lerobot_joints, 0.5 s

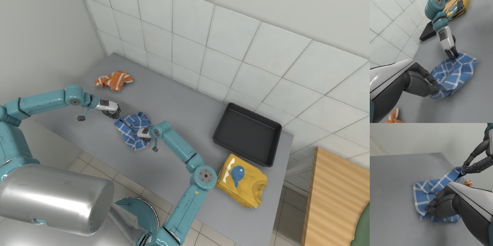R joints 95 14 -88 85 97 -56 -30, 505 69 801, 1 -2 -100, -9 100 -2, 0, tips 10 45 124, 19 49 125, 3 51 126. L joints 112 71 -90 118 94 -57 1, 513 252 903, 0 0 -100, -70 71 0, 0, tips 17 -40 125, 21 -54 126, 2 -46 124. Torso joints 165. Base. Camera 250 -228 1692, 45 16 -88, 45 -89 7
{"right_j1.pos": 95.2, "right_j2.pos": 13.6, "right_j3.pos": -87.8, "right_j4.pos": 84.6, "right_j5.pos": 96.8, "right_j6.pos": -56.5, "right_j7.pos": -29.6, "right_grip.pos": 0, "right_thumb_x.pos": 9.7, "right_thumb_y.pos": 44.8, "right_thumb_z.pos": 123.6, "right_index_x.pos": 19.0, "right_index_y.pos": 48.9, "right_index_z.pos": 125.0, "right_middle_x.pos": 3.2, "right_middle_y.pos": 51.1, "right_middle_z.pos": 126.2, "left_j1.pos": 112.1, "left_j2.pos": 71.5, "left_j3.pos": -90.4, "left_j4.pos": 117.5, "left_j5.pos": 94.0, "left_j6.pos": -57.3, "left_j7.pos": 1.0, "left_grip.pos": 0, "left_thumb_x.pos": 16.6, "left_thumb_y.pos": -40.3, "left_thumb_z.pos": 125.0, "left_index_x.pos": 21.4, "left_index_y.pos": -54.2, "left_index_z.pos": 126.3, "left_middle_x.pos": 2.5, "left_middle_y.pos": -46.5, "left_middle_z.pos": 124.3, "t1.pos": 164.9, "forward.pos": 0.0, "left.pos": 0.0, "turn_left.pos": 0.0}

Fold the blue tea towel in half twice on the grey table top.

{"right_j1.pos": 97.5, "right_j2.pos": 18.7, "right_j3.pos": -86.1, "right_j4.pos": 90.1, "right_j5.pos": 96.0, "right_j6.pos": -56.6, "right_j7.pos": -23.0, "right_grip.pos": 0, "right_thumb_x.pos": 17.8, "right_thumb_y.pos": 64.1, "right_thumb_z.pos": 115.3, "right_index_x.pos": 19.3, "right_index_y.pos": 34.1, "right_index_z.pos": 118.9, "right_middle_x.pos": 4.9, "right_middle_y.pos": 42.0, "right_middle_z.pos": 122.1, "left_j1.pos": 113.0, "left_j2.pos": 70.4, "left_j3.pos": -89.0, "left_j4.pos": 115.7, "left_j5.pos": 95.6, "left_j6.pos": -58.3, "left_j7.pos": 0.6, "left_grip.pos": 0, "left_thumb_x.pos": 18.3, "left_thumb_y.pos": -70.9, "left_thumb_z.pos": 110.5, "left_index_x.pos": 19.6, "left_index_y.pos": -33.2, "left_index_z.pos": 116.5, "left_middle_x.pos": 4.7, "left_middle_y.pos": -39.4, "left_middle_z.pos": 120.3, "t1.pos": 164.9, "forward.pos": 0.0, "left.pos": 0.0, "turn_left.pos": 0.0}
